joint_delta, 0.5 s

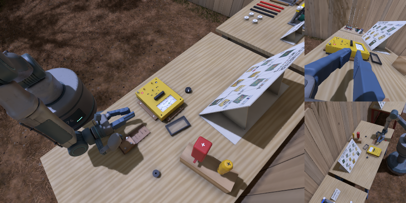R joints -2 47 127 97 83 7, 461 262 76, 10 99 -11, 100 -10 -1, 13. Torso joints 100. Base. Camera 837 185 697, -49 25 -84, 62 78 -13

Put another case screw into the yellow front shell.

R611576302342530645500 B500500500
